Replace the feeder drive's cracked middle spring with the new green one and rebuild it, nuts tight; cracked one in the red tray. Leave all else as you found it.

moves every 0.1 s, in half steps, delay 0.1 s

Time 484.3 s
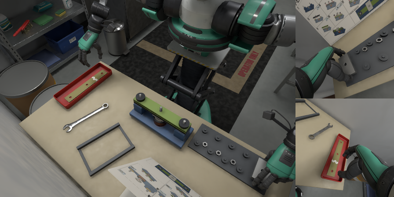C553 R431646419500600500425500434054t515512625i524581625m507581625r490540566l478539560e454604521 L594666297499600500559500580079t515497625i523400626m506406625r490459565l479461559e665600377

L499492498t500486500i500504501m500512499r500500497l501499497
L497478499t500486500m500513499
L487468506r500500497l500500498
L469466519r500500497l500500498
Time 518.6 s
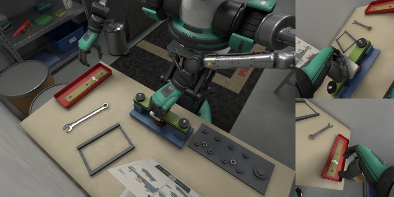C553 R431646419500600500425500434054t515512625i524581625m507581625r490540566l478539560e454604521 L509646348501600499595500532005t518468607i518440608m507456565r490459557l479460552e612574338

L498500501503578501500m500499498r500499499l500499499
L498500501501578502500e508558485
Re502500499 L498500501501582502500e496582478
L498502501502592499500r499499499l500499499e478588477
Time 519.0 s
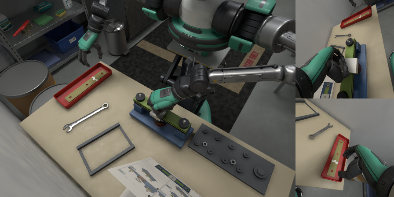C553 R431646419500600500425500434054t515512625i524581625m507581625r490540566l478539560e454604521 L509646348500600499597500475005t518468607i518440608m507455563r490458557l478459551e614585335

L498502501502600499500
L498502501502608499500
L499502503500614500500
L501502502500618500500e398516495
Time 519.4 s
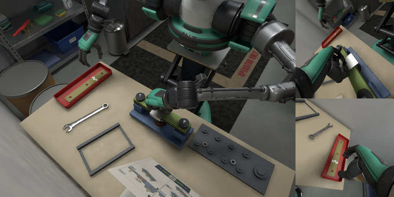C553 R431646419500600500425500434054t515512625i524581625m507581625r490540566l478539560e454604521 L508646348500600499553500415005t518468607i518440608m507455563r490458556l478458551e601595332

L501502502502618499500
L501502502502618499500e391496512
L501502502499614498500
L501502502499578498500e428486516
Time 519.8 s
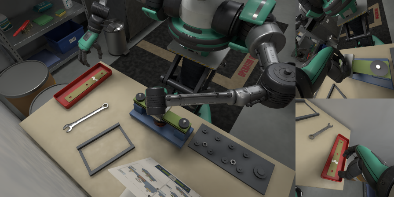C553 R431646419500600500425500434054t515512625i524581625m507581625r490540566l478539560e454604521 L508646349499600501473500404005t518468607i518440608m507455563r490458556l478458551e580596334

L500502500499534498500
hold
hold
L500502500499498498500t500489494i502513493r500499500
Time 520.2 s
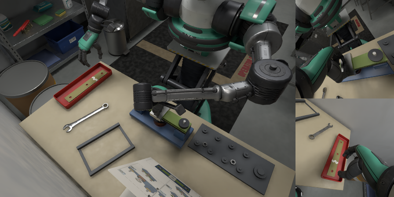C553 R431646419500600500425500434054t515512625i524581625m507581625r490540566l478539560e454604521 L508646349499600501459500409005t518468607i518440608m507455563r490458556l478458551e576595335

L500502500499496498500t500495498i501506498
L500502500499494498500t500501500i501500500r500501500
L500502500499486498500i500499500r500501500
L499502498498450501500t500502500i500498500
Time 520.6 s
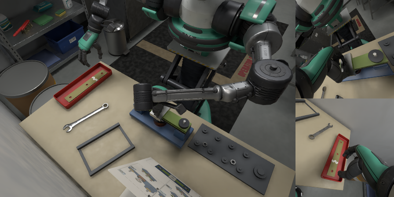C553 R431646419500600500425500434054t515512625i524581625m507581625r490540566l478539560e454604521 L508646349500600500464500407006t518469607i518439609m507455563r490458556l478458551e577595335

L499500498498410501500t500503500i499497500
L501498497500388500500t500505500i499495499m500500501e597496485
L503498496500384500500t500507501i499492499m500501505r500502503l500501501
L501498497500382500500t499504500i499494499m500502507r500501506l501502505e606484501
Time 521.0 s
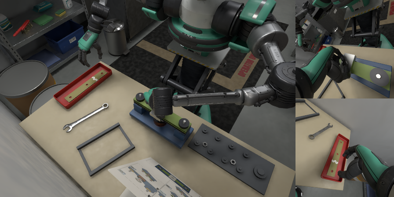C553 R431646419500600500425500434054t515512625i524581625m507581625r490540566l478539560e454604521 L508646348500600500524499403012t518473607i517435608m507455563r490458556l478458551e590595332

L501498497501384502500t500501500i500497500m500502508r500501505l500502504
L501496497499390503500t500499499m500500506l501502506
L502496499499398503500m500499504r500500502e565464516
L500496500499406503500r500500502l501501504e543450515
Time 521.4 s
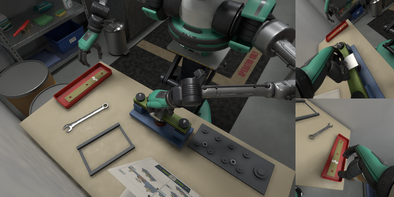C553 R431646419500600500425500434054t515512625i524581625m507581625r490540566l478539560e454604521 L509646347501600500591499458016t517475606i517431608m507457573r490460562l478461557e612590334

L503498501501412502500r500500502
L503498501500416500500m500500501r500500502
L503498501500414500500r500500502e496486502
L500498500500410500500r500500502
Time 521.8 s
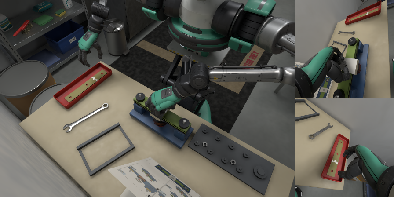C553 R431646419500600500425500434054t515512625i524581625m507581625r490540566l478539560e454604521 L509646347501600500599499511016t518475606i517431608m507456574r490460564l479461559e616583336

L500498500500404500500
L500500500497394499500
L500500500497386499500
L501500502497382499500e385474501
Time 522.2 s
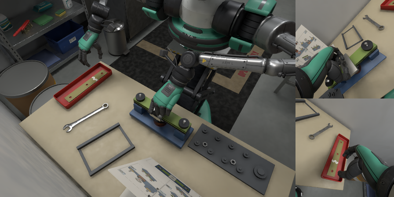C553 R431646419500600500425500434054t515512625i524581625m507581625r490540566l478539560e454604521 L509646348500600500560500580016t518475606i517431608m507456574r490460566l479461559e602580335

L502498504499382498500
L502498504499382498500e386488516
L502500504499384498500e394478528
L502502504500384496500e399450548
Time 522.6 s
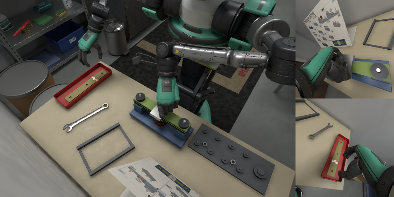C553 R431647419500600500425500434054t515512625i524581625m507581625r490540566l478539560e454604521 L510646348499600500480500598016t518475606i517431608m507456574r490460566l479461559e579576338

L500498504501400497500e421440553
L500496504499442498500
L499496503499480498500
L503502501
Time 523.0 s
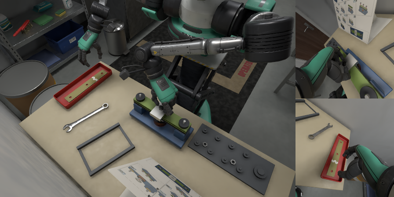C553 R431646419500600500425500434054t515512625i524581625m507581625r490540566l478539560e454604521 L509646349500600499439501579016t518475606i517431608m507456574r490460566l479461559e569569345

hold
hold
Lt500499500i500502500
L500498500501502502500t500495500i500505500
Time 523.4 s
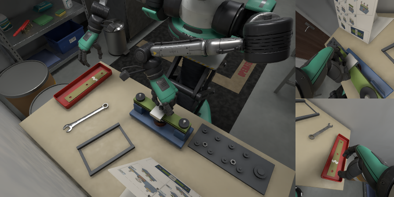C553 R431646419500600500425500434054t515512625i524581625m507581625r490540566l478539560e454604521 L510646349500600500439500579016t518475606i517431608m507456574r490460566l479461559e569569345

L500498500
L500500500500504500500i501505500
Li501505500
L500500500500504500500t500499500i501505500
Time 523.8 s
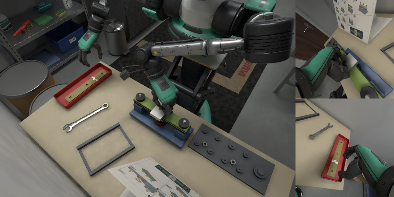C553 R431646419500600500425500434054t515512625i524581625m507581625r490540566l478539560e454604521 L510646349500600500440500580009t518470606i518437608m507456574r490460566l479461559e569569345

Lt500498500i500505500
L500498500500510500500t500497500i499500500
L500500500500548500500t500499499i500503498
L499500498502590499500t501494496i502508495m500500497r500500498l500499498e558480488
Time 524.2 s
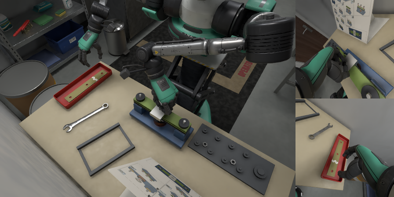C553 R431646419500600500425500434054t515512625i524581625m507581625r490540566l478539560e454604521 L509646348500600500453500588006t518469606i518439608m507456574r490460566l479461559e571568344

L500500496502612499500t501489494i503513492r500500497l501500497
L501498497500616500500t501488494i502513493m500500497l501500497
L499498498501614502500t501487494i502514493m500500497r500500497l501499497e608506480
L498498496501614502500m500500497r500500497l501500497
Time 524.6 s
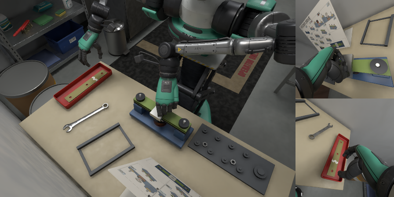C553 R431646419500600500425500434054t515512625i524581625m507581625r490540566l478539560e454604521 L509646348501600501532499595005t518468606i518440608m507456571r490460563l479461556e590567340

L499500498501616502500m500500497l500500498e614528488
L499500498500614500500i503514492m500500497r500500497l500500498
L499500498500602500500
L499502498501588502500t501487493m500500497r500499497l500499498
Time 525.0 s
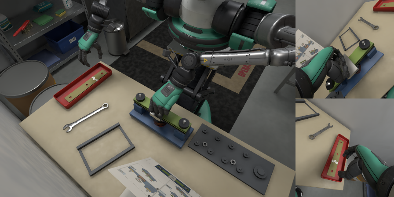C553 R431646419500600500425500434054t515512625i524581625m507581625r490540566l478539560e454604521 L509646348501600500590499543005t518468607i518440608m507456567r490460559l479460553e610573338

L499502498501580502500
L497500499501578502500m500500497
L497500499502576499500m500499498r500499499l500499499e506556484
L497502499502580499500e492582479
